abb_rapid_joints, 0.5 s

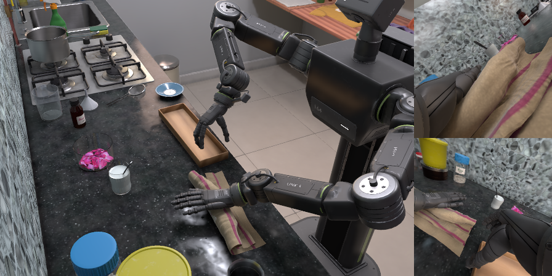R joints 121 54 -124 132 56 -52 105, 470 -125 985, 3 34 -94, 100 -9 0, 72, tips 13 -3 105, 18 82 105, 3 82 105, -10 82 102, -23 82 89. L joints 84 32 -111 102 3 -43 96, 595 22 876, 42 -20 -89, -80 38 -46, 24, tips 45 -88 62, 23 -120 81, 4 -129 86, -15 -121 82, -33 -101 74. Torso joints 684. Base. Camera 933 681 1686, -38 -71 -59, -88 47 0
T_ROB_R: MoveAbsJ [120.8,53.5,-124.2,132.2,56.1,-52.5,104.5], vmax, fine, tool0;
T_ROB_R: g_MoveTo 72.3;
T_ROB_R: Set_thumb [12.5,-3.1,104.7];
T_ROB_R: Set_index [17.8,81.8,105.5];
T_ROB_R: Set_middle [3.2,81.8,105.4];
T_ROB_R: Set_ring [-10.3,81.7,102.4];
T_ROB_R: Set_little [-22.9,82.0,88.9];
T_ROB_L: MoveAbsJ [83.8,32.5,-110.8,102.0,3.2,-43.1,96.0], vmax, fine, tool0;
T_ROB_L: g_MoveTo 24.5;
T_ROB_L: Set_thumb [45.3,-87.6,62.0];
T_ROB_L: Set_index [22.6,-120.4,81.0];
T_ROB_L: Set_middle [3.6,-128.9,85.9];
T_ROB_L: Set_ring [-14.6,-121.4,81.7];
T_ROB_L: Set_little [-33.3,-101.3,74.1];
Set_torso [684.4];
Set_base [0.0,0.0,0.0];

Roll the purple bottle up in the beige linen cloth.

T_ROB_R: MoveAbsJ [120.9,53.5,-124.1,132.1,56.3,-52.5,104.5], vmax, fine, tool0;
T_ROB_R: g_MoveTo 72.0;
T_ROB_R: Set_thumb [12.6,-2.3,104.7];
T_ROB_R: Set_index [17.7,82.0,105.4];
T_ROB_R: Set_middle [3.3,82.1,105.4];
T_ROB_R: Set_ring [-10.3,81.9,102.4];
T_ROB_R: Set_little [-22.9,82.6,89.0];
T_ROB_L: MoveAbsJ [78.9,39.7,-110.0,121.7,-3.7,-57.5,95.7], vmax, fine, tool0;
T_ROB_L: g_MoveTo 25.0;
T_ROB_L: Set_thumb [45.8,-87.2,62.2];
T_ROB_L: Set_index [22.6,-121.1,81.4];
T_ROB_L: Set_middle [3.4,-129.1,85.7];
T_ROB_L: Set_ring [-15.3,-121.8,81.6];
T_ROB_L: Set_little [-33.8,-103.0,71.5];
